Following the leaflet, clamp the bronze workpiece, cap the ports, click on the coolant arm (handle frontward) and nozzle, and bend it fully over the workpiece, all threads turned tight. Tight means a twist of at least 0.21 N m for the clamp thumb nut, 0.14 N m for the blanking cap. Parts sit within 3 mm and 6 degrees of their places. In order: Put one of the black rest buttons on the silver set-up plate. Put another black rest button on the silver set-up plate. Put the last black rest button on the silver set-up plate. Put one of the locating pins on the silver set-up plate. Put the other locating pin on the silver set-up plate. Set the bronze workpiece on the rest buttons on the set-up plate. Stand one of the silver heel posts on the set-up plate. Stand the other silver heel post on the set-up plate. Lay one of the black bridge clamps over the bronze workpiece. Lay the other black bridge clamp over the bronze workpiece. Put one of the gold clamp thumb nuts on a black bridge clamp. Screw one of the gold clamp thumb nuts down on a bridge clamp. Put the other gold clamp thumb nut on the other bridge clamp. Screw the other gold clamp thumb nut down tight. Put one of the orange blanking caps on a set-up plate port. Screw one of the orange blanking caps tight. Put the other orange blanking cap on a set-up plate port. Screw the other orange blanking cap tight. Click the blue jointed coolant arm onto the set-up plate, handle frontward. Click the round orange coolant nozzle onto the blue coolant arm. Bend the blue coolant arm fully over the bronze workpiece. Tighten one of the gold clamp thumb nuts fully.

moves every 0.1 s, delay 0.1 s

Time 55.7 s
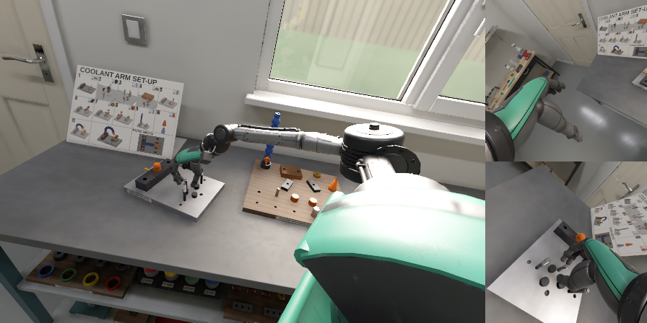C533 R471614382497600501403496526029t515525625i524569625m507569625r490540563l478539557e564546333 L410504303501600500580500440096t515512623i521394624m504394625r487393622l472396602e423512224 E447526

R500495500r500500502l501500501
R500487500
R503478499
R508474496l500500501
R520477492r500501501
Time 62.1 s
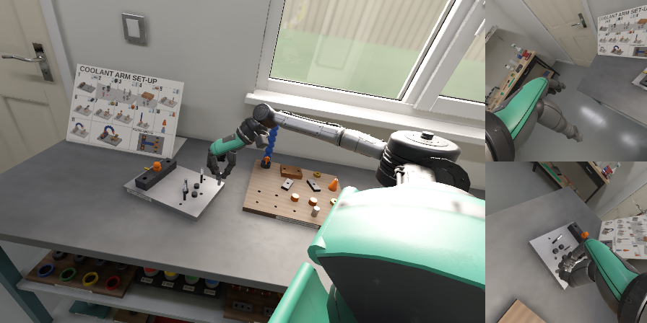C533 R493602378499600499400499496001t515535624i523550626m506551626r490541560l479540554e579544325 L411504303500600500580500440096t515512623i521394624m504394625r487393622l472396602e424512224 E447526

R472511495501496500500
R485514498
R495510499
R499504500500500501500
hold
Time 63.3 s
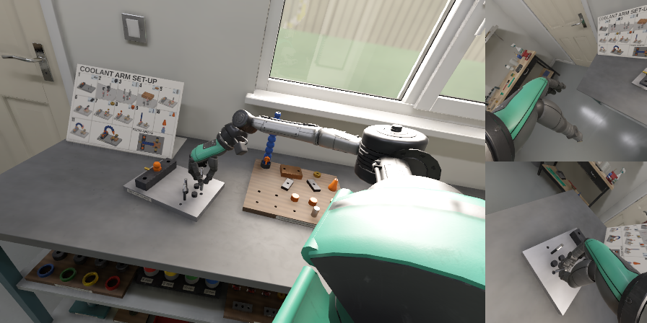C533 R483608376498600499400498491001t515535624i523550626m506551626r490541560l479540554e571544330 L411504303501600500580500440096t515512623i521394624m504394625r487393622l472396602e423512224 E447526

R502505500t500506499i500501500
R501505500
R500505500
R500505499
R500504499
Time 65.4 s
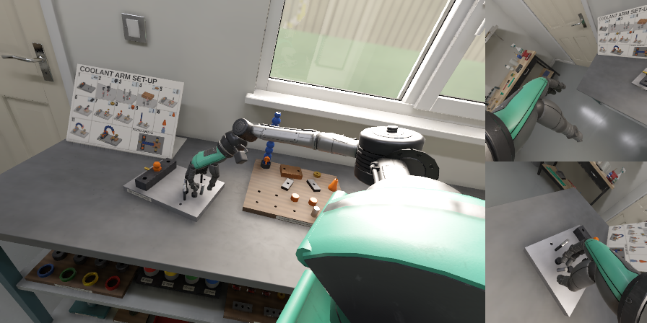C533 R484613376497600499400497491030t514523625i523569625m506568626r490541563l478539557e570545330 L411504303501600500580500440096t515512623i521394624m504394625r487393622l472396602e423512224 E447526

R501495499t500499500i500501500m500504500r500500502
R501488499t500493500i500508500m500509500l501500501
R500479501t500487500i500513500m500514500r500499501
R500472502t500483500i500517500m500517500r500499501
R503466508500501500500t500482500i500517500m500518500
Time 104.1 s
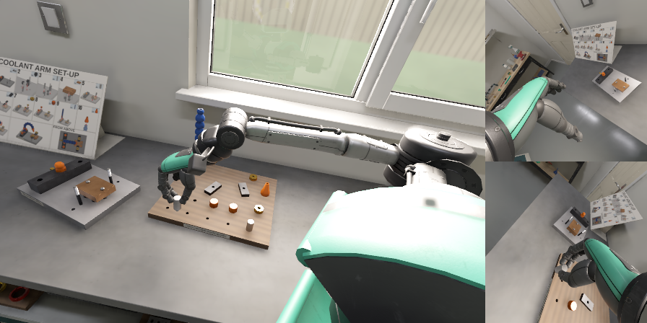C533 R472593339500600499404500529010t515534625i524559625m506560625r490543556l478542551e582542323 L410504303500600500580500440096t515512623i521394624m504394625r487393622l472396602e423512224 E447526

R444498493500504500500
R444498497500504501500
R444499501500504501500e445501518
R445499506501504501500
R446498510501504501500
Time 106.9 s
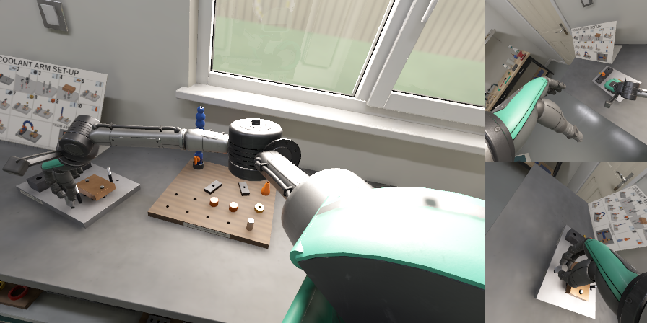C533 R405609349499600500411499545010t515534625i524559625m506560625r489543556l478542551e512551334 L411503303501600500580500440096t515512623i521394624m504394625r487393622l472396602e424511224 E447526

R500504499
R500504499
R501504500
R500505501
hold
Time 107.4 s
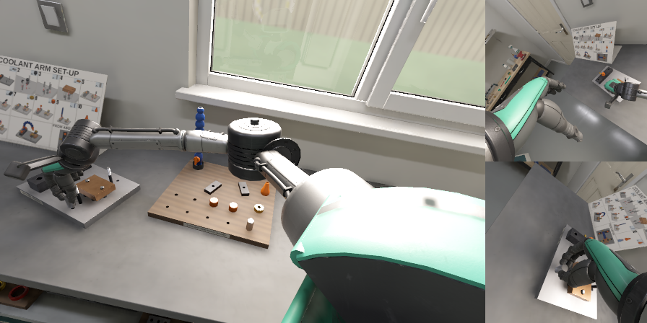C533 R405610349499600501411499545010t515534625i524559625m506560625r489543556l478542551e511551334 L411503303500600500580500440096t515512623i521394624m504394625r487393622l472396602e423512225 E447526

R501504500
hold
R501502500
hold
R500501500
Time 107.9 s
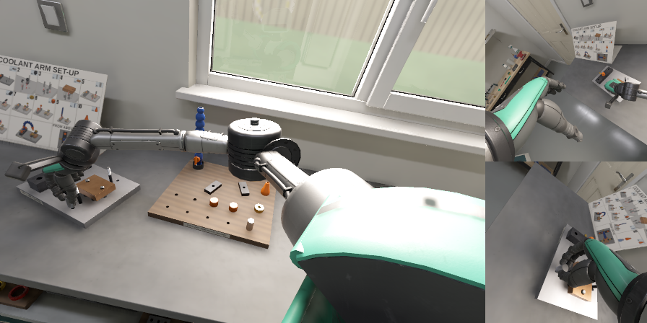C533 R405611349499600501410499545010t516534625i524559625m506560625r489543556l478542551e511551334 L411503303501600500580500440096t515512623i521394624m504394625r487393622l472396602e424512225 E447526

R501498500
R501497500
R501496500
R501497500
R501499500
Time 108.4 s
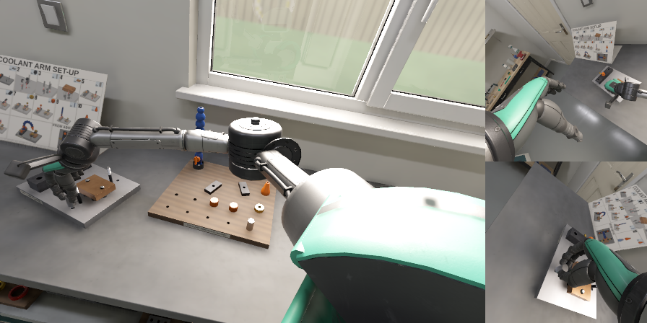C533 R405610349499600501411499545010t516534625i524559625m506560625r490543556l478542551e512551334 L411503303501600500580500440096t515512623i521394624m504394625r487393622l472396602e424511224 E447526

R501502500
R500503500
R500503500
R500502499
hold
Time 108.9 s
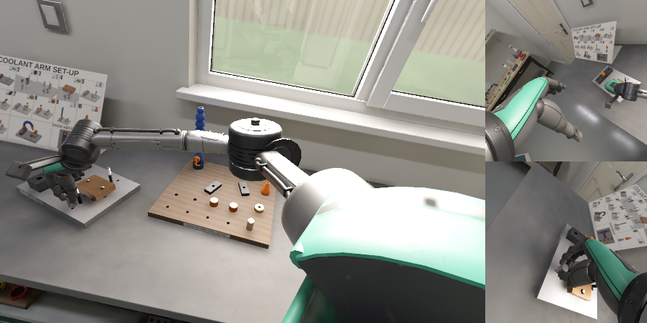C533 R405611349499600501411499545010t516534625i524559625m506560625r489543556l478542551e512551334 L411503303501600500580500440096t515512623i521394624m504394625r487393622l472396602e424512224 E447526

R500503500
Rt499510497
hold
R501502500
hold
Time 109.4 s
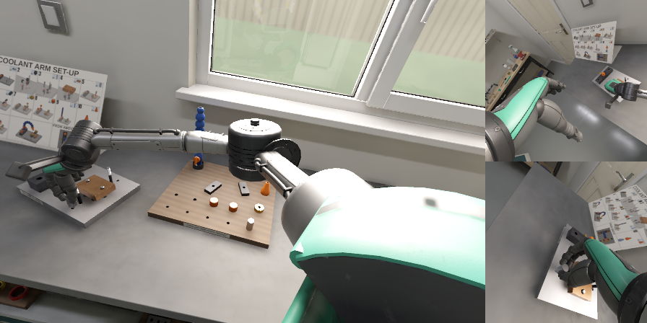C533 R405611349499600501411499545010t516534625i524559625m506560625r489543556l478542551e511551334 L411503303501600500580500440096t515512623i521394624m504394625r487393622l472396602e424512225 E447526

R501500500
R501497500
R500496501
R498496501
R498498500
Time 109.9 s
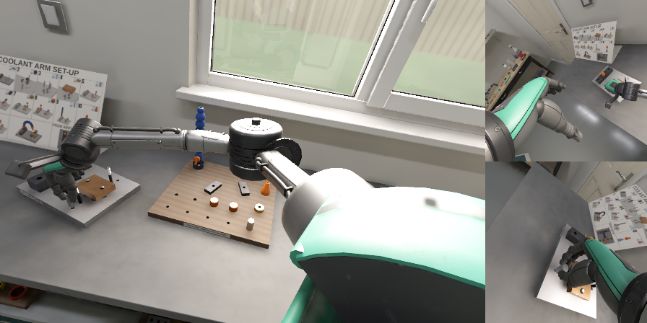C533 R405610349499600501411499545010t515535625i524559625m506560625r490543556l478542551e512551334 L411503303501600500580500440096t515512623i521394624m504394625r487393622l472396602e424511224 E447526

R499501500
R500503500
R500504500
R500503499
hold
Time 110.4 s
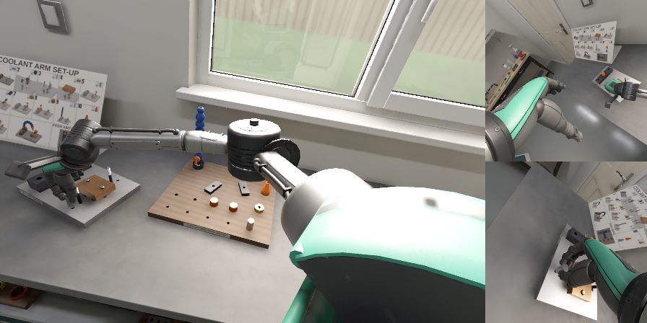C533 R404611350499600501411499545010t515535625i524559625m506560625r489543556l478542551e511551333 L411503303501600500580500440096t515512623i521394624m504394625r487393622l472396602e424512224 E447526

hold
hold
R501500500
R501497500
R501496499
R500496498
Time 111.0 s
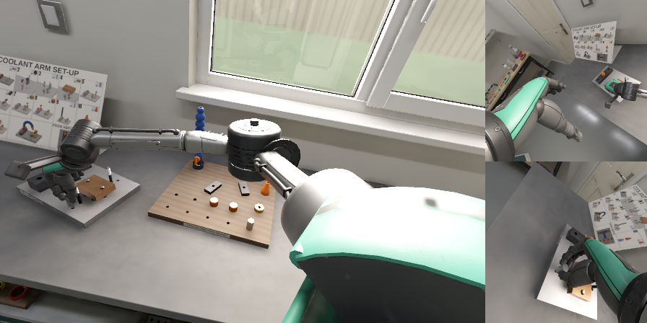C533 R405611349499600501411499545010t515535625i524559625m506560625r490543556l478542551e511551333 L411503303501600500580500439096t515512623i521394624m504394625r487393622l472396602e424512224 E447526

R500499498
R500501499
R500503500
R500503500
R501503500
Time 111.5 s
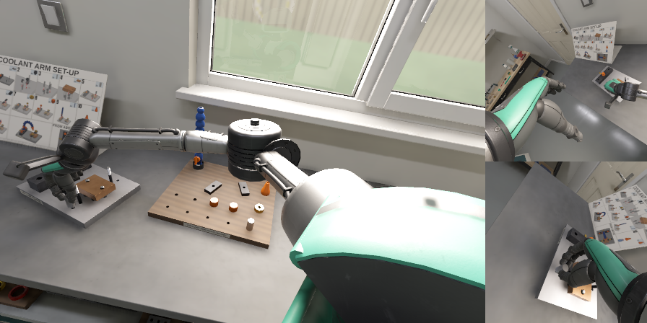C533 R405611349499600501411499545010t515535625i524559625m506560625r489543556l478542551e511551333 L411503303501600500580500440096t515512623i521394624m504394625r487393622l472396602e424511224 E447526

hold
hold
hold
R500502500t500505499i499498500m500497499
R500503500t500499500i500499500m500499500
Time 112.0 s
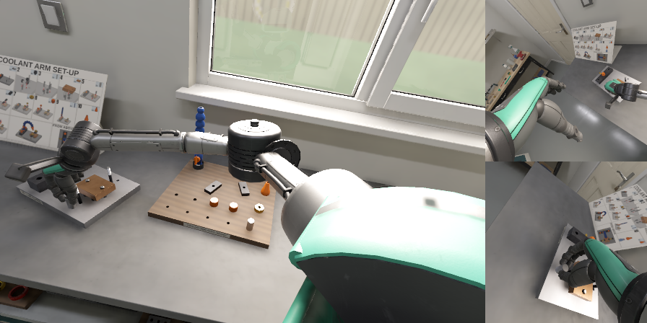C533 R405611349499600501411499545010t515535625i524559625m506560625r489543556l478542551e511552333 L411503303501600500580500440096t515512623i521394624m504394625r487393622l472396602e424511224 E447526

R500503499i500501500m500501500
Rt500499500i500502500m500502500
Rt500499500i500503500m500503500
R500498500t500498500i500503500m500503500
R500491500t500491500i500509500m500508500r500498503l500499501
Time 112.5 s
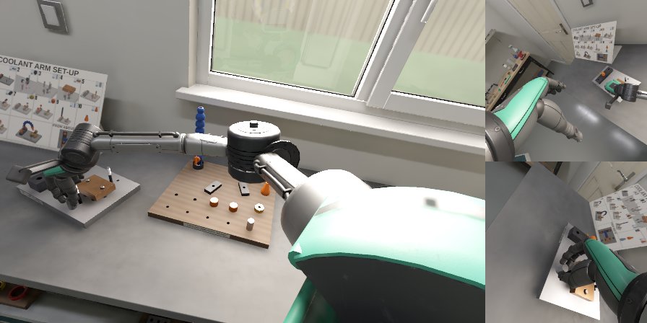C533 R405613349499600501411499545015t515532625i524561625m506563626r490543556l478542551e511552333 L411503303501600500580500440096t515512623i521394624m504394625r487393622l472396602e424512224 E447526

R500482500t500490499i500510500m500508499r500499504l501498505
R503472500r500498506l500499503
R508467500500499500500m500503500r500499503e509484504
R522471500500497500500r500500502l501498503
R538481499500495499500r500500502l501498503
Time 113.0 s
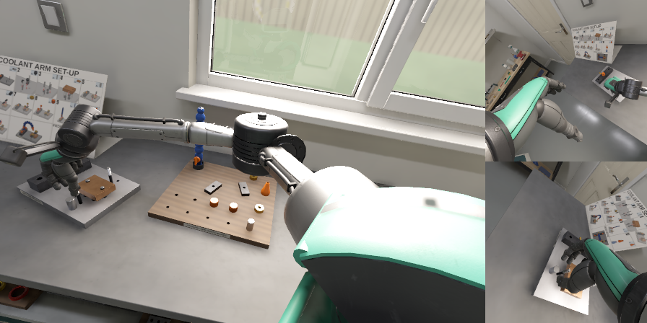C533 R407602349499600501410499544034t515522624i524572625m506572625r490541562l478540555e513549335 L411504303501600500580500439096t515512623i521394624m504394625r487393622l472396602e424512224 E447526

R551491499500494499500l501499503
R555494499499493500500r500500502
R558499499499492500500r500500502l500500501
R558500499499492499500l500500501
R559500499500492499500l500500501
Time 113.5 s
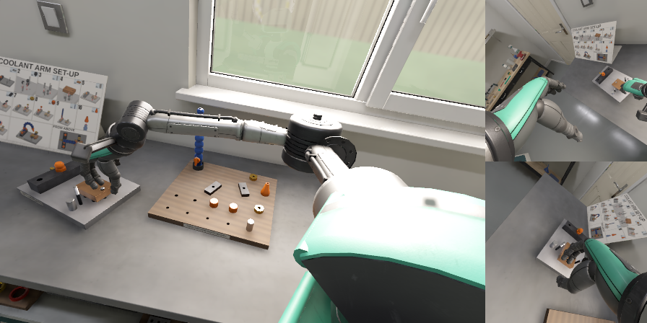C533 R432598349499600501406498533035t515522624i524572625m506572625r490541565l478538558e538547338 L410504303501600500580500440096t515512623i521394624m504394625r487393622l472396602e423512224 E447526

R559500498499492499500r500499501
R559501498499492499500
R559500499499493499500
R559501499499493499500
R559501499499492499500
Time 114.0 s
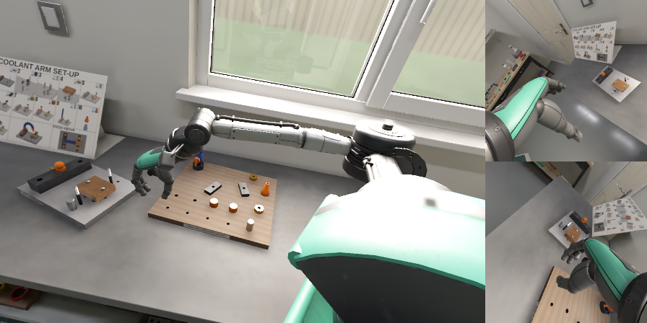C533 R462598348499600501402499521035t515522624i524572625m506572625r490540566l478539559e566545332 L410504303501600500580500440096t515512623i521394624m504394625r487393622l472396602e423512224 E447526

R559501499500492500500e547495469
R560500499500492500500e544497464
R559500499499492499500e539498463
R559500499499492499500e534497462
R558502498499492499500e532499460
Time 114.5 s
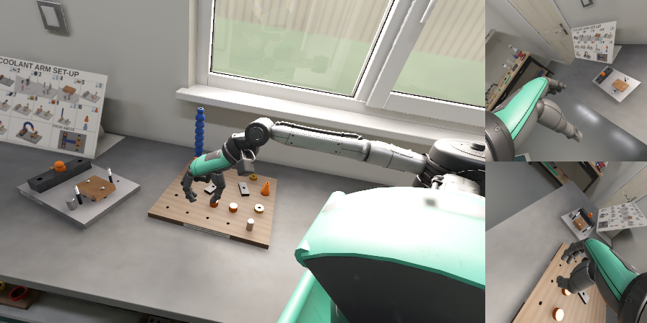C533 R491598347499600501400499508035t515522624i524572625m506572625r490540566l478539559e590541315 L411504303501600500580500440096t515512623i521394624m504394625r487393622l472396602e423512224 E447526

R557501499499493499500e527501461
R553503499499493499500
R548506499499494499500
R534511499499495500500
R520513500
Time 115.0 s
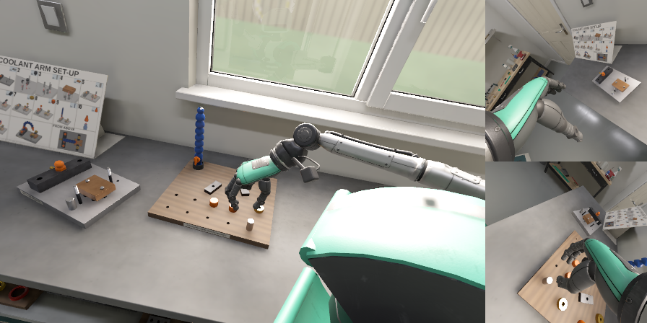C533 R517599347499600500400499496035t515522624i524572625m506572625r490540566l478539559e603542297 L411504303501600500580500440096t515512623i521394624m504394625r487393622l472396602e423512224 E447526

R509510500
R504505500500500499500
hold
hold
hold
hold
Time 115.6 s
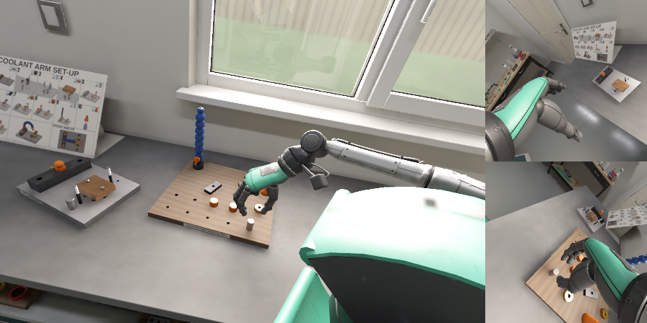C533 R521603347499600500400499495035t515522624i524572625m506572625r490540566l478539559e604542294 L411504303501600500580500440096t515512623i521394624m504394625r487393622l472396602e424512224 E447526

hold
R500505500t500504500i500496500m500495500
R499511500
R499516500i500496500m500495500
R500518500t500503500i500496500m500495500
R501516500t500503500i500496500m500495500
R500513500i500496500m500495500
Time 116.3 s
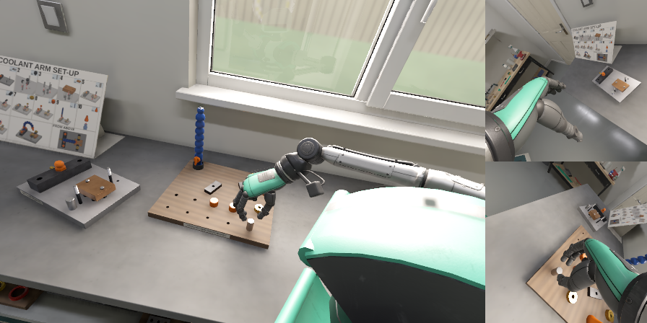C533 R520608347499600500400499495026t515526624i524567625m506566625r490540566l478539559e603542295 L411504303501600500580500440096t515512623i521394624m504394625r487393622l472396602e424512224 E447526

R500509500t500503500i500496500m500495500
R500506500t500503500i500496500m500495500
Rt500503500i500495500m500495500
Rt500503500i500495500m500494499
Rt500504500i500495500m500499499
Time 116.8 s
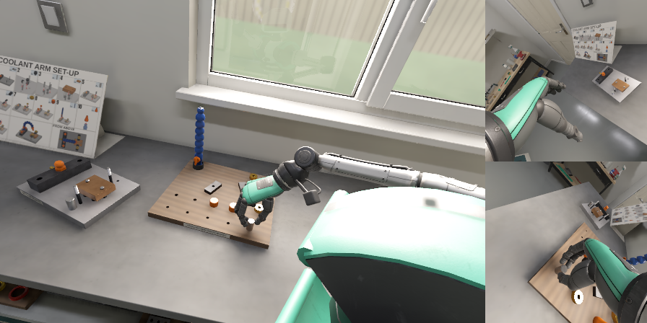C533 R520613347499600500400499495015t515530624i524561625m506559626r490540566l478539559e603542296 L411504303501600500580500440096t515512623i521394624m504394625r487393622l472396602e424512224 E447526

Rt500499500i500495500
Ri499495500m500501500
Rt500504499i499498499m500496499
Rt501509498r500500497l501501498
Rt500507499i500501499m500497499
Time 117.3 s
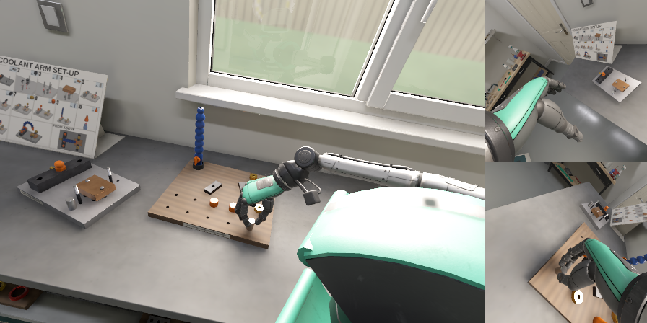C533 R520613347499600500400499495013t515529624i524556626m506558625r490540566l478539559e603542296 L411504303501600500580500440096t515512623i521394624m504394625r487393622l472396602e424512224 E447526

Ri500499499l501501497
Rt500506499i499497499m500496498r500500497l500500498
Rl500500498
Rr500500497l500500498
Rr500501498
